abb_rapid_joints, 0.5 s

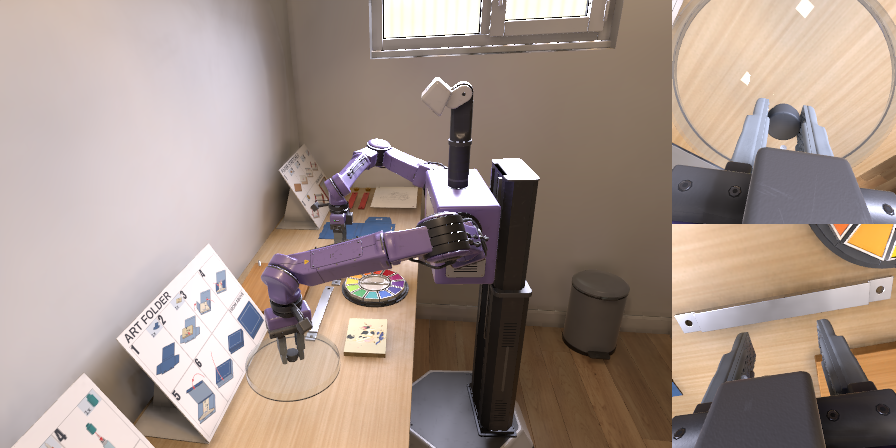R joints 109 44 77 118 -46 -101 -71, 421 -120 92, 0 0 -100, 10 99 0, 59. L joints 158 56 6 87 -31 -88 -39, 487 502 122, 1 0 -100, -91 -41 -1, 29. Torso joints 646. Base. Camera 281 1330 816, 10 -91 -41, -100 -8 -6
T_ROB_R: MoveAbsJ [109.1,44.0,76.8,117.7,-46.3,-101.3,-71.4], vmax, fine, tool0;
T_ROB_R: g_MoveTo 59.5;
T_ROB_L: MoveAbsJ [158.2,55.8,5.9,87.5,-30.6,-88.3,-38.9], vmax, fine, tool0;
T_ROB_L: g_MoveTo 28.5;
Set_torso [645.7];
Set_base [0.0,0.0,0.0];

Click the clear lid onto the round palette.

T_ROB_R: MoveAbsJ [109.0,44.1,76.8,117.7,-46.4,-101.3,-71.4], vmax, fine, tool0;
T_ROB_L: MoveAbsJ [157.5,43.3,13.7,105.3,-27.7,-78.8,-21.6], vmax, fine, tool0;
T_ROB_L: g_MoveTo 0.0;
